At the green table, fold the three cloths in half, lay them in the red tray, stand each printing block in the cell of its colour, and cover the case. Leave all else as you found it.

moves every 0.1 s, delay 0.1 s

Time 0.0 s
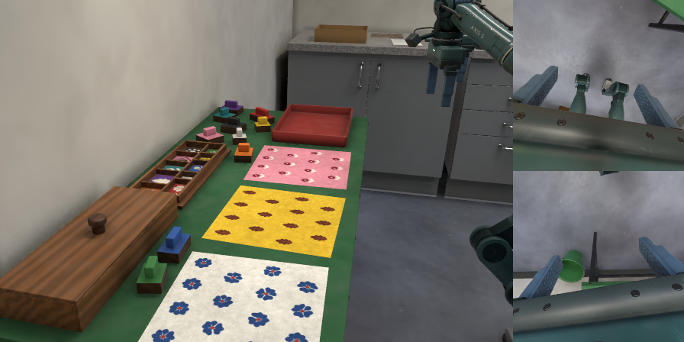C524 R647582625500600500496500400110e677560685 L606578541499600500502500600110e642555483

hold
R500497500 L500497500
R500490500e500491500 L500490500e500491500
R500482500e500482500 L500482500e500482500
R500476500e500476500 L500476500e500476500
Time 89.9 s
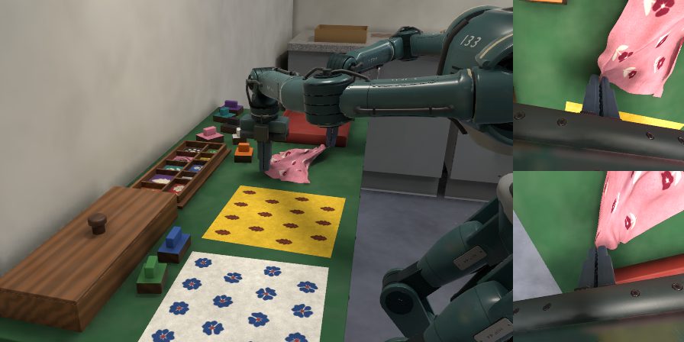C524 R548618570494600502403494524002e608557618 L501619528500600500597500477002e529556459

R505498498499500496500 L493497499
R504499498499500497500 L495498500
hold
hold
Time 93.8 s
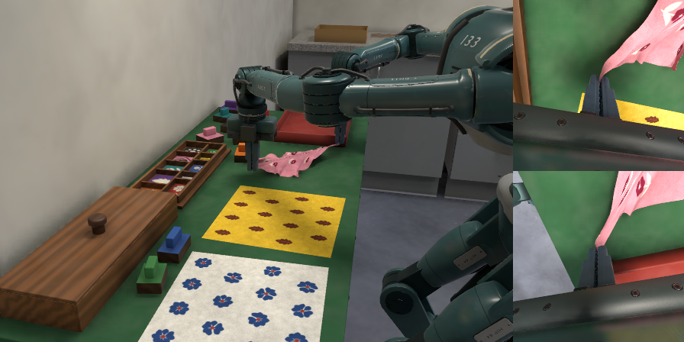C524 R554617573500600500403500524002e613556619 L494617524500600500597500477002e528556458

hold
hold
L498500499
R501502500 L499502499
R499505498 L500504500
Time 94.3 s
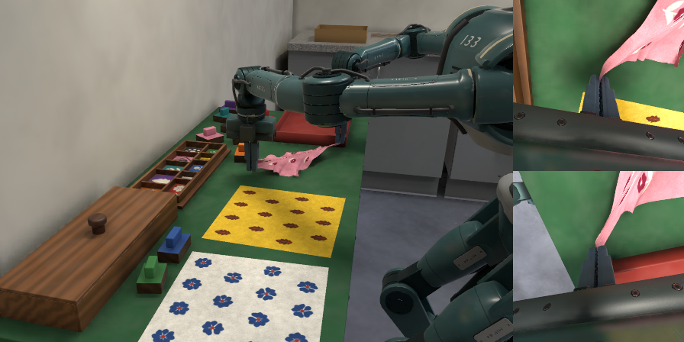C524 R555617573499600500403499524002e614555620 L493617524500600500597500477002e528556458

R498507497 L501506501
R497508496 L502506501
R497508496 L503507501
R497507496 L503507501
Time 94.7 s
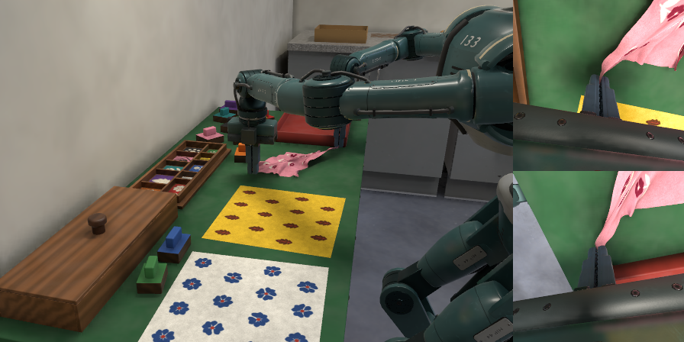C524 R554619572500600500403500524002e612557619 L494619524500600500597500477002e529557458

R497505497 L503505502
R499503499 L502502501
R500501500
hold
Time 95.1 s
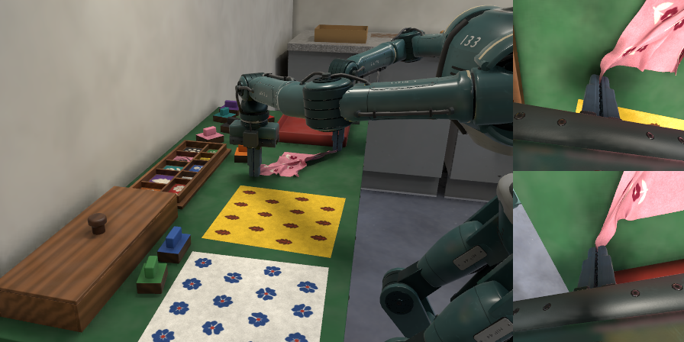C524 R553622571500600500403500524002e610558618 L495621524500600500597500477002e529558458

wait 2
R500500500500499500514
R500500500500500500506
R500499500500500500505
R500497500
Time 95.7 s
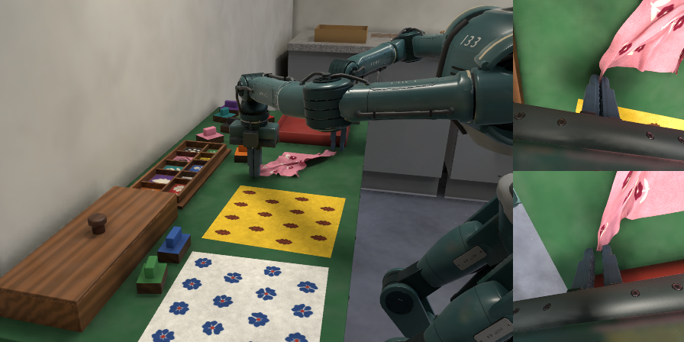C524 R553622571500600500403500524009e610558618 L495621524500600500597500477002e529558458

R499493500500500500509
R497489500
R492483499
R485476498
